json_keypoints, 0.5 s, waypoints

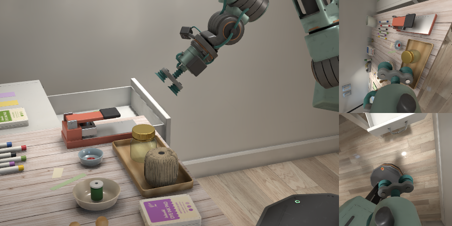R 458 -12 339, 0 14 -99, 70 -71 -10, 40. L 408 559 337, 55 52 -66, -50 -43 -75, 40. Camera -75 1671 824, 36 -84 -42, -92 -40 2
{"right": {"points": [457.9, -28.8, 457.9, 437.4, 9.6, 342.2, 479.2, -33.0, 336.1]}, "left": {"points": [342.1, 496.5, 416.4, 392.9, 545.7, 314.9, 422.9, 571.4, 360.1]}}

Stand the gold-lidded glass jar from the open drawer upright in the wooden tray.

{"right": {"points": [458.0, -28.4, 457.9, 437.5, 10.0, 342.2, 479.3, -32.6, 336.2]}, "left": {"points": [335.8, 490.6, 408.6, 393.3, 546.4, 314.3, 420.1, 568.9, 363.0]}}
